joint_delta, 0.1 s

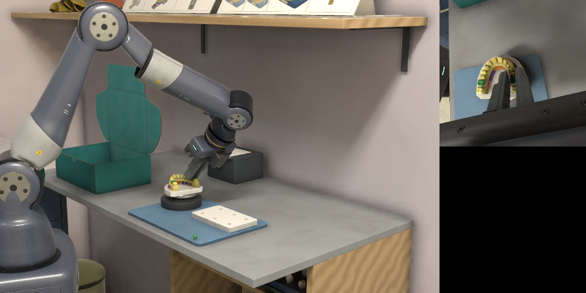R joints 5 36 82 33 87 50, 466 89 85, -30 58 -76, 90 44 -2, 11. Torso joints 478. Camera 71 -1333 480, 30 93 -22, 95 -31 0

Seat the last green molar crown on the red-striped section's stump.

R499502503500495498496
